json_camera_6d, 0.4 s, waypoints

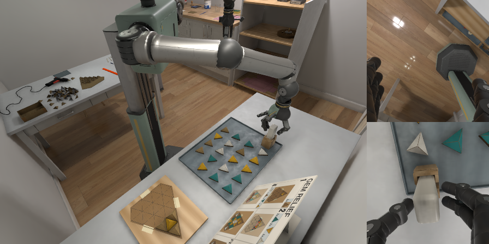R 445 34 932, 7 73 68, -65 -48 59, 39, tips 0 -29 145, 23 28 146, 0 28 146, -23 102 130. L 280 -542 1233, 7 73 68, -26 67 -70, 126, tips 0 76 145, 23 -74 147, 0 -74 147, -23 -74 147. Base. Camera 1653, -7 -73 -68
{"right": {"position": [0.445, 0.034, 0.932], "rotation": [-0.755, 0.487, -0.439, -0.651, -0.482, 0.586], "gripper": 0.039, "thumb": [0.000, -0.029, 0.145], "index": [0.023, 0.028, 0.146], "middle": [0.000, 0.028, 0.146], "ring": [-0.023, 0.102, 0.130]}, "left": {"position": [0.280, -0.542, 1.233], "rotation": [0.962, 0.129, -0.241, -0.263, 0.668, -0.696], "gripper": 0.126, "thumb": [0.000, 0.076, 0.145], "index": [0.023, -0.074, 0.147], "middle": [0.000, -0.074, 0.147], "ring": [-0.023, -0.074, 0.147]}, "base": [0.000, 0.000, 0.000]}

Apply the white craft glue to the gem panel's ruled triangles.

{"right": {"position": [0.445, 0.034, 0.932], "rotation": [-0.752, 0.483, -0.448, -0.656, -0.479, 0.584], "gripper": 0.032, "thumb": [0.000, -0.024, 0.145], "index": [0.023, 0.023, 0.147], "middle": [0.000, 0.023, 0.147], "ring": [-0.023, 0.102, 0.130]}, "left": {"position": [0.280, -0.542, 1.234], "rotation": [0.962, 0.129, -0.240, -0.263, 0.668, -0.697], "gripper": 0.126, "thumb": [0.000, 0.076, 0.145], "index": [0.023, -0.074, 0.147], "middle": [0.000, -0.074, 0.147], "ring": [-0.023, -0.074, 0.147]}, "base": [0.000, 0.000, 0.001]}
